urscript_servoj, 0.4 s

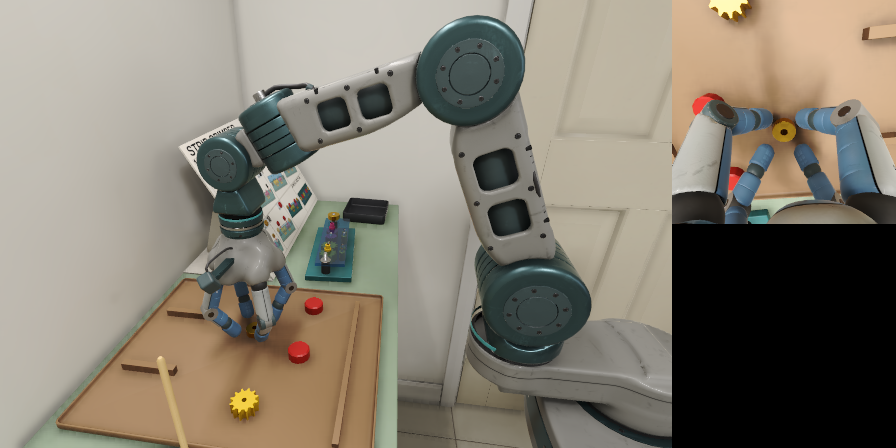R joints -4 5 16 103 0 61 46, 599 2 834, 0 0 -100, 67 -74 0, 41, tips 0 -30 157, 30 0 157, 0 30 158, -30 0 157. Torso joints 449. Base. Camera 377 440 1232, 18 -88 -44, -98 -20 0
servoj([-0.0635, 0.0843, 0.2734, 1.8037, 0.0028, 1.0643, 0.8068])
rq_move(190)
set_thumb([0.000, -0.030, 0.157])
set_index([0.030, 0.000, 0.157])
set_middle([0.000, 0.030, 0.158])
set_ring([-0.030, 0.000, 0.157])
set_torso([0.449])
set_base([0.000, 0.000, 0.0000])

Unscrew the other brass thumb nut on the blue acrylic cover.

servoj([-0.0484, 0.1409, 0.2060, 1.7143, 0.0050, 1.2200, 0.9563])
set_index([0.031, 0.000, 0.157])
set_middle([0.000, 0.030, 0.157])
set_base([0.000, 0.000, -0.0001])
